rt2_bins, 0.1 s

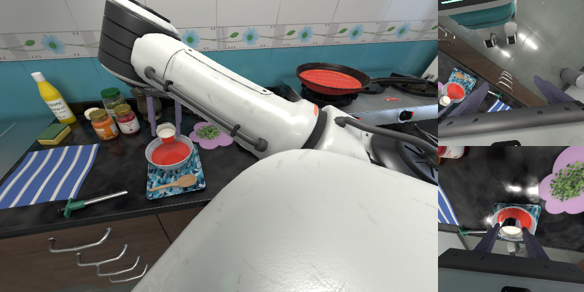R 507 -333 108, -21 35 -91, -76 -64 -8, 63. L 372 89 321, 0 0 -100, 0 100 0, 128. Camera 118 -68 455, 42 -60 -68, -82 -57 0

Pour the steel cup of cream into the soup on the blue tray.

0 127 129 128 127 127 130 159 128 128 128 128 128 128 0
